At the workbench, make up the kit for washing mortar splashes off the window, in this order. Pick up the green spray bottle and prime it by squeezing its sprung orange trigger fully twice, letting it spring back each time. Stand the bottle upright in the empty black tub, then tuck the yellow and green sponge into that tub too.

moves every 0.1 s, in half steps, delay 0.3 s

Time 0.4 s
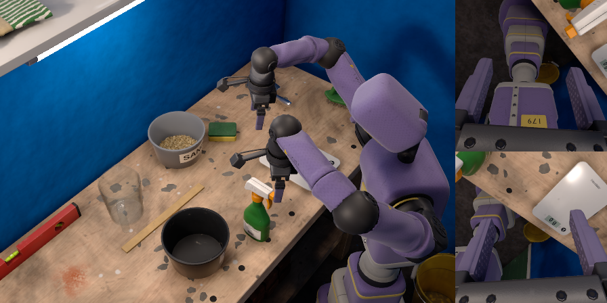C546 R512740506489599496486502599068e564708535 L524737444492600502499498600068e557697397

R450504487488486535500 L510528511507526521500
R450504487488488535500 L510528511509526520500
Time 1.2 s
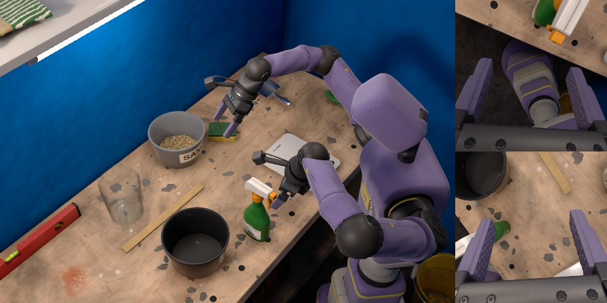C546 R489743500446580473463506593068e563717539 L527751450466592521540494591068e558702386

R451500486488486533500 L512528511507524521500
R451500486488488535500 L513528513507526521500
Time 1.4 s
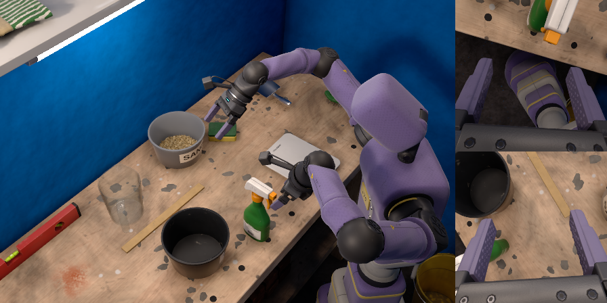C546 R483743499438571467458505590068e562719540 L528754452462588528551494586068e559703385

R467500490492492526500 L511520509504520513500
R490498495495496512500 L507506502504508505500
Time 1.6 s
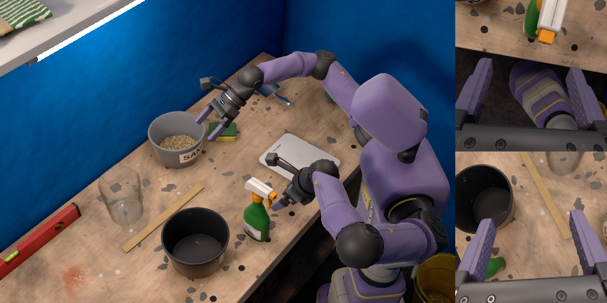C546 R477743498432561460452504588068e561721540 L529757453457584534559497581068e558704383

R503496497499498504500
R505498496
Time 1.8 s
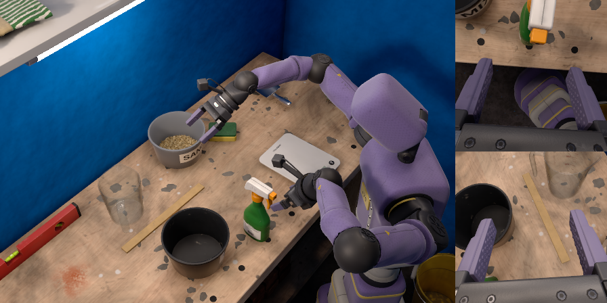C546 R472744496427551455448502586068e559724540 L530760455455580540567500574068e557707382

hold
hold
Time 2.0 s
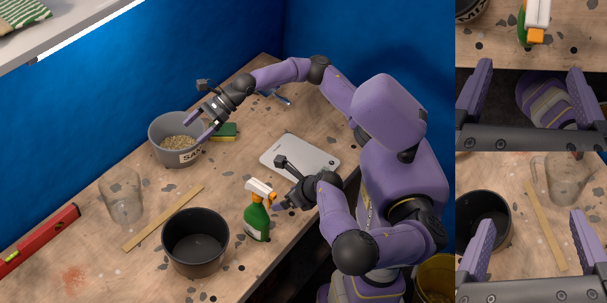C546 R471744496426548453447501585068e559725540 L530761455455579542568500573068e557708381

Re496492495
R507498496 L505500496
L505498496
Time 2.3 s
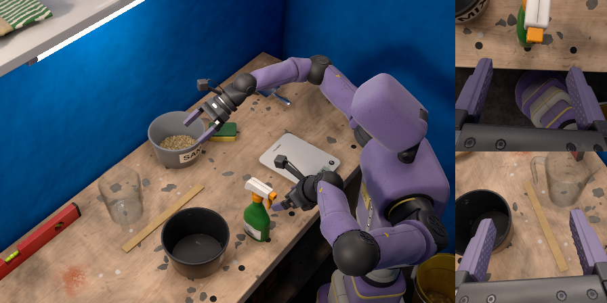C546 R471744496426548453447501585068e559725540 L530761455455579542568500573068e557708381

R505496496
hold
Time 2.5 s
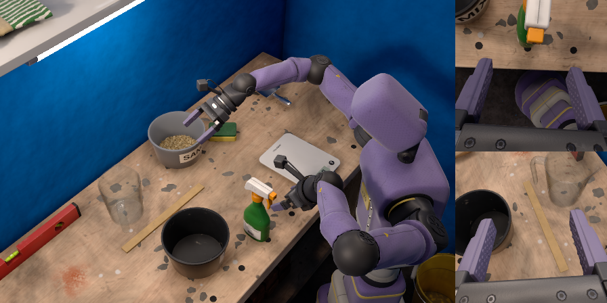C546 R471744496426548453447501585068e559724539 L530761455455579542568500573068e557708381

hold
L486510515
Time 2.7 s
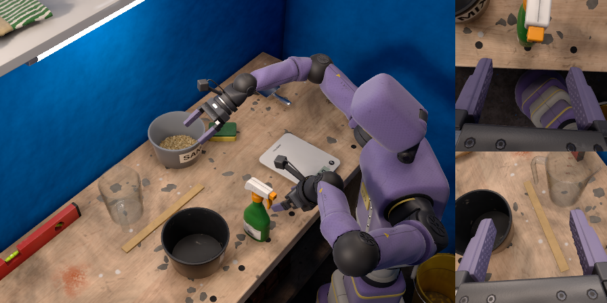C546 R471744496426548453447501585068e559724540 L530761455455579542568500573068e557708381

L467520534
L456528546500502500500
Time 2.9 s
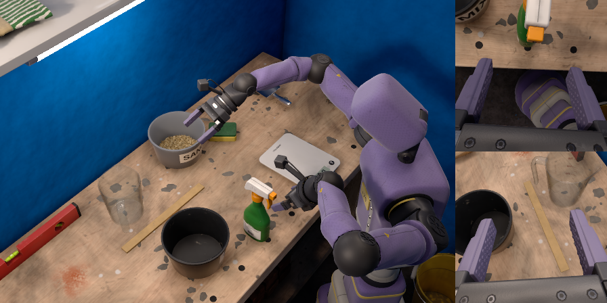C546 R471743496426548453447501585068e559724539 L530760455455579542568500573068e557708381

L451532549
L459528543e472520549
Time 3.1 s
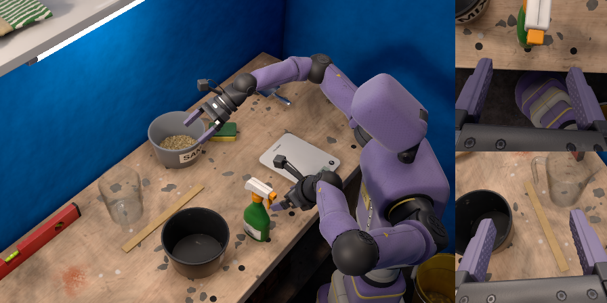C546 R472743496426548453447501585068e559724539 L529761456455579542568500573068e555708383

L474522529
L483516518
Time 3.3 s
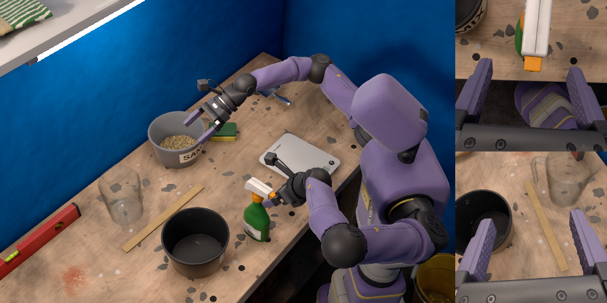C546 R471743496426548453447501585068e559724539 L523765461456579542568500573068e551711388

L489510510
L495506504
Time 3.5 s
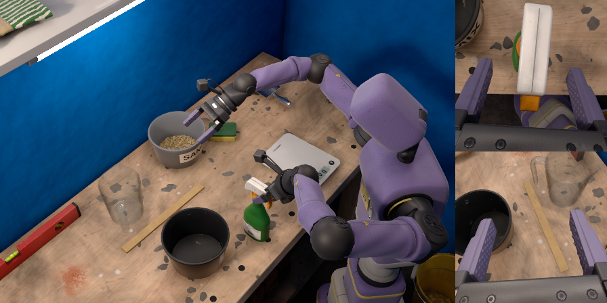C546 R471743496426548453447501585068e559724539 L518768467456579542569500573068e548713394

hold
hold
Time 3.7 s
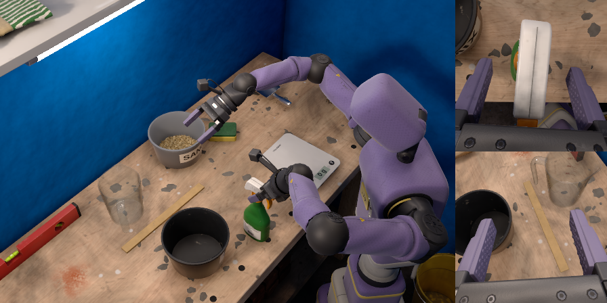C546 R471743496426548453447501585068e559724539 L516770469456579542569500573068e546714397

hold
hold
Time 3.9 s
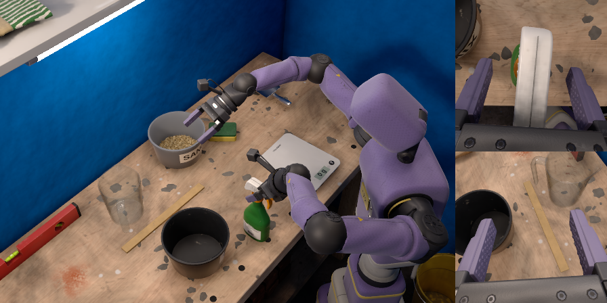C546 R471743496426548453447501585068e559724539 L515771470455579542569500573068e546715397

L504498499498500501460
L504498499498500501460
L503498497500500500460
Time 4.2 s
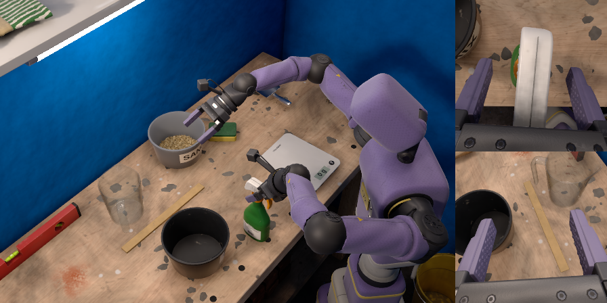C546 R471743496426548453447501585068e559724539 L515771470455579542569500573068e546715397

L503498497502500499460
L503500497500500500460
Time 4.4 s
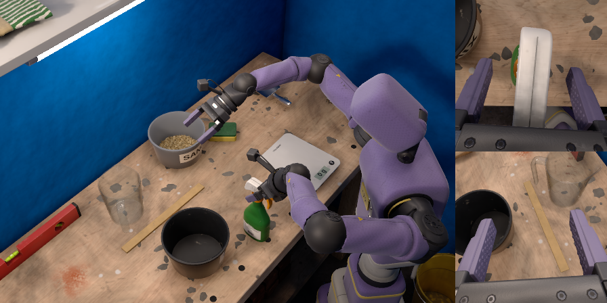C546 R471743496426548453447501585068e559724539 L515771470455579542569500573062e546715398

hold
hold
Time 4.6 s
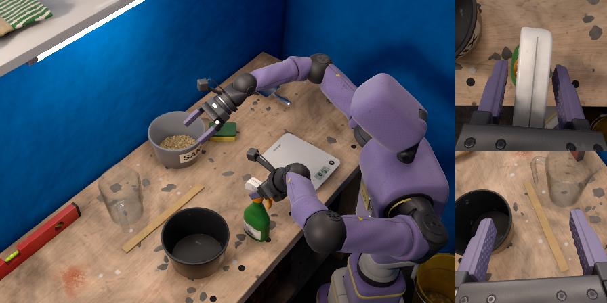C546 R471743496426548453447501585068e559724539 L515771470455579542569500573034e546715398

hold
L501478497
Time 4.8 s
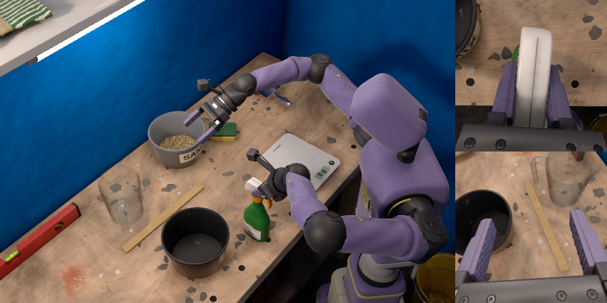C546 R471743496426548453447501585068e559724539 L515771470455579542569500573024e546715398

L499454496
L494426494
R508498493499500503500 L488408489503498503500
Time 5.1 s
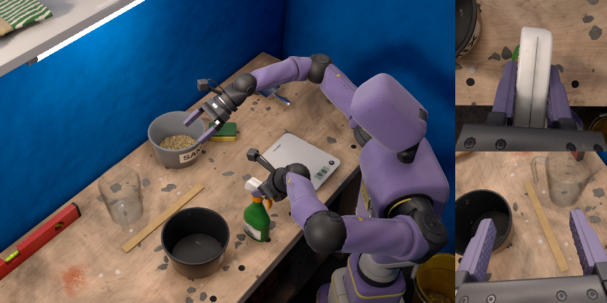C546 R471743496426548453447501585068e559724539 L515771470455579542569500573024e546715398

R514500470494490506500 L474402479504490505500e520468489
R520500445489480512500 L456408468504480505500e517472494
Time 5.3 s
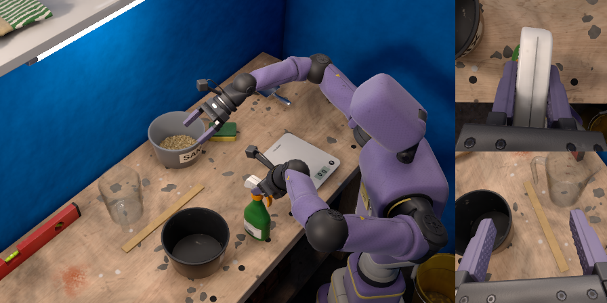C546 R471743496426548453447501585068e559724539 L514767469456580541569500573024e547713397

R522500436486478515500 L438426457504472505500e510486499
R523502434484476516500 L427444448503468503500e501498504
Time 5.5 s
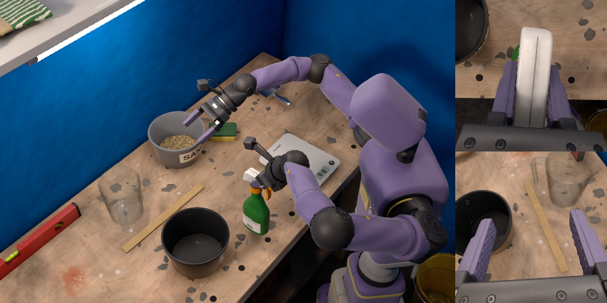C546 R471743496426547453447501585068e559724540 L513757468457581540568500573024e549709396

R523502434484474516500 L418460440503466503500e495504510
R525500435484474516500 L415470439501466504500
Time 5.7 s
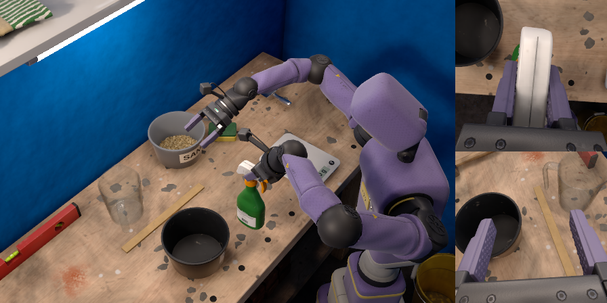C546 R473744490427542446441502581068e559725540 L508748465453580537563500578024e552705395

R527500435484476516500 L417484437501470504500
R527498433484476516500 L419494438501472502500
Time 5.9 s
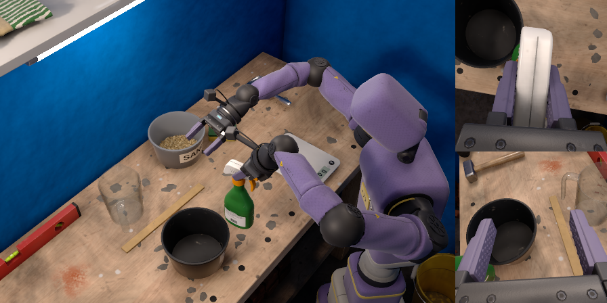C546 R475744483430535437434503575068e558728540 L500742459449580532553500585024e552705395

R524500429484474516500 L425500442501474502500
R521500428484476516500 L438500451501478502500
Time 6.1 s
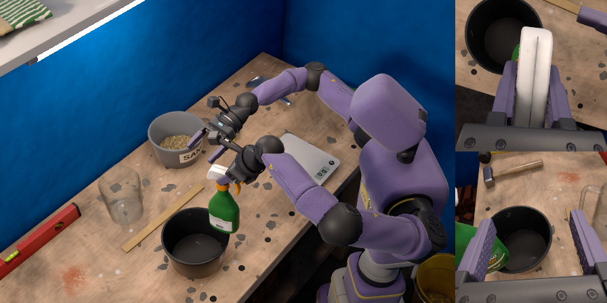C546 R477745476435527429427503568068e557732539 L490739453445579525541500591024e551706396

R510500421485480513500 L465498469501486502500
R498500415489484510500
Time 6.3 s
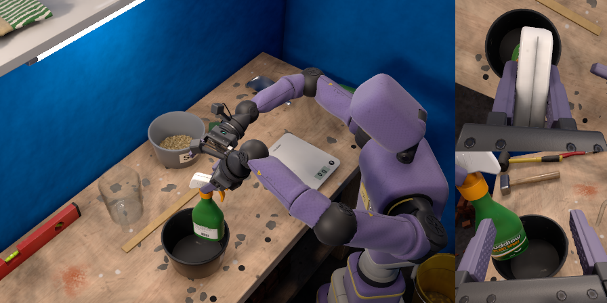C546 R479745469441519422421503561068e555736538 L480739446442579519532500595024e549708398

R487500420494490506500
R481500435
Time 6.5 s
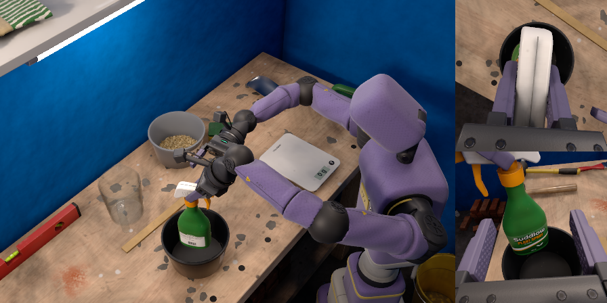C546 R481745461447511416415501553068e552742535 L472740441440579514524500597024e547711402

R488500462
hold
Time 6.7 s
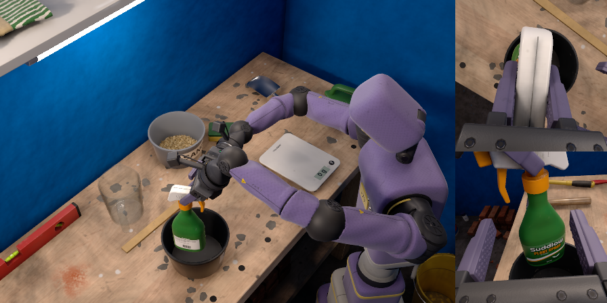C546 R480745452453505412412500547068e547747530 L470740440440579513521500598024e547712403

L506496498501500502500
hold
